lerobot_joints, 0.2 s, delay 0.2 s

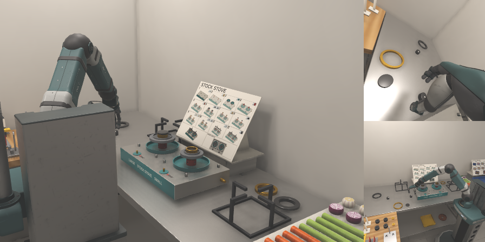R joints 42 37 96 10 -1, 539 -409 144, -1 0 -100, 75 -66 0, 66, tips 15 6 124, 24 87 125, 7 87 125. Torso joints 684. Base. Camera -1035 274 695, 79 -54 -29, -56 -83 1
{"j1.pos": 41.8, "j2.pos": 36.7, "j3.pos": 96.4, "j4.pos": 10.1, "j5.pos": -0.6, "grip.pos": 69, "thumb_x.pos": 15.0, "thumb_y.pos": 6.2, "thumb_z.pos": 124.2, "index_x.pos": 24.2, "index_y.pos": 87.3, "index_z.pos": 125.4, "middle_x.pos": 6.9, "middle_y.pos": 87.2, "middle_z.pos": 125.4, "t1.pos": 684.3, "forward.pos": 0.0, "left.pos": 0.0, "turn_left.pos": 0.0}

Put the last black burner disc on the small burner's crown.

{"j1.pos": 34.7, "j2.pos": 45.1, "j3.pos": 91.9, "j4.pos": 6.1, "j5.pos": -0.1, "grip.pos": 69, "thumb_x.pos": 15.1, "thumb_y.pos": 5.9, "thumb_z.pos": 124.2, "index_x.pos": 24.1, "index_y.pos": 87.5, "index_z.pos": 125.4, "middle_x.pos": 6.8, "middle_y.pos": 87.5, "middle_z.pos": 125.4, "t1.pos": 684.3, "forward.pos": -0.2, "left.pos": 0.0, "turn_left.pos": 0.0}
